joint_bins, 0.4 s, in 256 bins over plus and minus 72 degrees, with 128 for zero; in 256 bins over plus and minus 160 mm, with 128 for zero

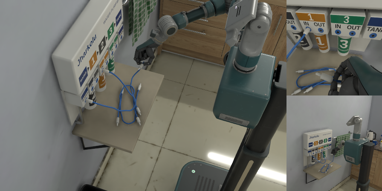R joints 54 75 -69 117 74 -45 63, 472 -182 189, -16 56 -81, 96 -9 -26, 0, tips 18 39 105, 19 54 107, 7 45 62, -10 43 56, -22 42 51. Torso joints 757. Camera 102 869 1436, 20 -57 -80, -94 -34 1

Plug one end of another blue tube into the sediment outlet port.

130 127 134 131 139 117 178 0 126 121 135 126 134 135 128 129 128 128 129 127 128 129 127 128
